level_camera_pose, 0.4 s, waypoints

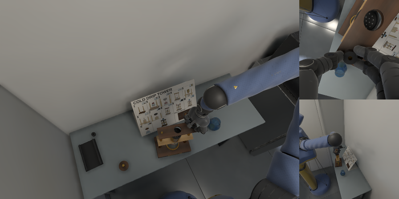R 228 985 348, 0 100 0, -64 0 77, 18, tips 0 -21 176, 15 18 177, -15 20 177. Base. Camera 1342, -1 89 46, 100 1 0
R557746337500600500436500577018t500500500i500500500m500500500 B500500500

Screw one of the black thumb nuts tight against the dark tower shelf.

R557746337500600500435500576017t500499500i500501500m500501500
